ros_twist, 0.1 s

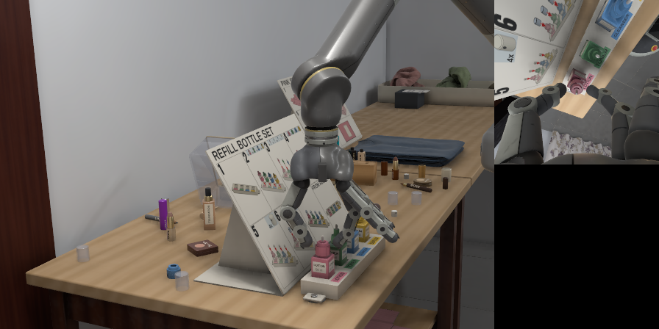R 385 481 105, 0 0 -100, -92 -38 0, 36, tips 0 -31 176, 30 122 159, 0 29 178, -30 123 159. Base. Camera -64 1630 543, 45 -86 -24, -89 -46 -3

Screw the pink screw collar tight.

twist: {linear: {x: 0.005, y: -0.002, z: -0.032}, angular: {x: 0.00, y: 0.00, z: 0.58}}
gripper: {position: 0.028}
thumb: {thumb_x: 0.000, thumb_y: 0.000, thumb_z: 0.000}
index: {index_x: 0.000, index_y: 0.000, index_z: 0.000}
middle: {middle_x: 0.000, middle_y: 0.000, middle_z: 0.000}
ring: {ring_x: 0.000, ring_y: 0.000, ring_z: 0.000}
cmd_vel: {linear: {x: 0.000, y: 0.000}, angular: {z: 0.00}}
